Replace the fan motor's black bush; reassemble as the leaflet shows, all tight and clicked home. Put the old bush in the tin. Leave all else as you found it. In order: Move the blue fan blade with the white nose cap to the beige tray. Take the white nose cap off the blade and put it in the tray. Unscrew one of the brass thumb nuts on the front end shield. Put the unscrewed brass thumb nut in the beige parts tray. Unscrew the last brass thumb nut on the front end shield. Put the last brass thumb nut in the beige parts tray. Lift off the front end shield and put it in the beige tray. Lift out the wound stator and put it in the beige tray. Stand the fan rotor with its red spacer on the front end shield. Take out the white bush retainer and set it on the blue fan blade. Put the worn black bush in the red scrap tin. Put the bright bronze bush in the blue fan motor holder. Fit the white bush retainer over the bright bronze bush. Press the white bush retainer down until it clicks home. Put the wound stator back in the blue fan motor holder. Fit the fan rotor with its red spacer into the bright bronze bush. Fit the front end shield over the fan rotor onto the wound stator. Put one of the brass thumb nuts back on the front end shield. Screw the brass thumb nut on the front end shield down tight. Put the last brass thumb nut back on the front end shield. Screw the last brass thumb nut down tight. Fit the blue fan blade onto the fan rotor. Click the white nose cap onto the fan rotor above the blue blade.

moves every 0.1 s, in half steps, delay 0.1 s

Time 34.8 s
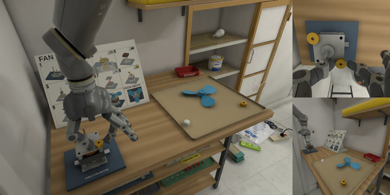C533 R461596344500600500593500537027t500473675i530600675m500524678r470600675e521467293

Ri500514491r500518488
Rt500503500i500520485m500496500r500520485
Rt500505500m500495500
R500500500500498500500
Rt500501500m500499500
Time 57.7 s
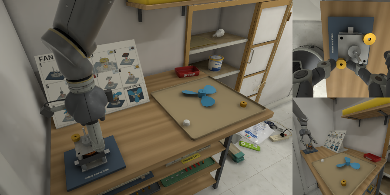C533 R461596344500600500480500598024t500475676i530604672m500522678r470603673e525462306

R500500500500606500500
R502500500502606500500
R500500500502606500500
R500500498500606500500
R500500500500598500500i500503498m500501500r500503498
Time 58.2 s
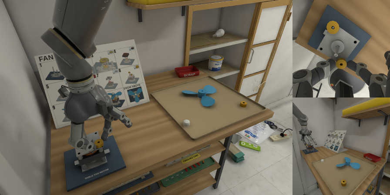C533 R460596343500600500573500568025t500475676i530605672m500523678r470603673e522466295

R500500500500560500500
R500500500i500502499
hold
hold
Rt500503500i500517487m500496500r500519486
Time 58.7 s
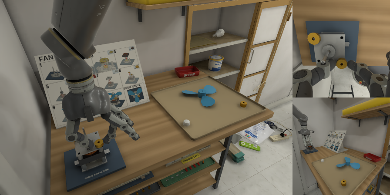C533 R460596344500600500593500537026t500475676i530608670m500524678r470606671e521468293

R502500500500496500500t500504500m500495500
hold
R502500500500490500500t500502499i500505496m500496498r500505495
R502500500500452500500t500507497i500497502m500488495r500497502
R500500502500414500500t500512495i500493506m500481492r500493506
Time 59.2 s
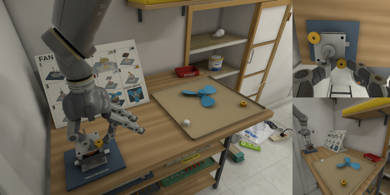C533 R461596344500600500591500541022t500477676i530624658m500522678r470624658e521467293

R500500502500398500500t500513495i500490508m500480492r500492506
R500498500500394500500t500513495i500493506r500492506
R500498500500394500500i500495504r500492506
R500498500500396500500i500497502r500492505
R502498500500394500500i500497502r500492505
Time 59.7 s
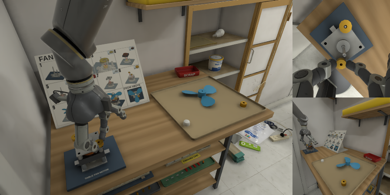C533 R461596344500600500511500599019t500477675i530611668m500520677r470613666e525462305

R500498500500402500500r500492505e511492532
R500498500498442500500i500497502r500492505
R500498502498480500500r500492505
Rr500493504
hold
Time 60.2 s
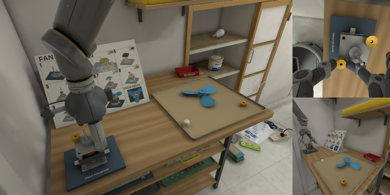C533 R461596344500600500454500589019t500477675i530607671m500520677r470600674e527462310

Rt500510497m500486495r500498501
R500498500500502500500t500503499m500495499r500501499
R500498500500510500500t500499500m500501500r500502499
R500500500500548500500t500498500m500502500
R500500500500588500500
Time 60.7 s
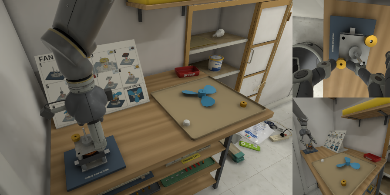C533 R461596344500600500462500593022t500476675i530607671m500521678r470599675e526462308

R502500500500604500500
R502500500502606500500
R502502500502606500500
R500500500500606500500
R500500500500606500500e487520455
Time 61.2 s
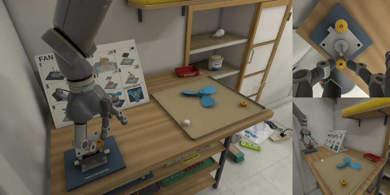C533 R461596344500600500557500582025t500475675i530607671m500522677r470600674e523465298

R500500500500598500500
R500500498502560500500
R500500500502520500500
hold
hold
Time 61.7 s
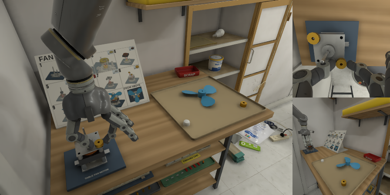C533 R461596344500600500593500536025t500475675i530607671m500523677r470600674e521468292

Rt500503501i500518486m500497501r500525483
R500500500500498500500t500504501
R500500502500496500500m500496500
R500500502500490500500t500502499m500496498r500507494
R502500500500454500500t500507497i500498501m500487495r500497502
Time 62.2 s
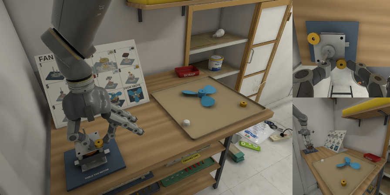C533 R460596344500600500592500539022t500476677i530624658m500522679r470623658e521468292

R502500500500414500500t500512494i500493506m500480491r500493506
R500500502498396500500t500513495i500492507m500479492r500492506
R500498502498394500500t500514495i500492506m500479492r500492506
R500498500500394500500i500492506r500492506
R502498500500394500500i500492506r500492505
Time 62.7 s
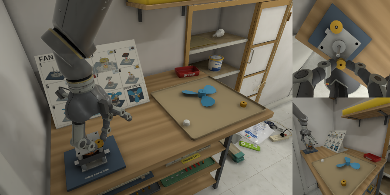C533 R460596344500600500531500595019t500477675i530614666m500520677r470614665e524463303

R502498500500396500500r500492505
R502498502500404500500r500492505
R502498502500440500500r500492505
R502498502498480500500i500499500r500492505
hold
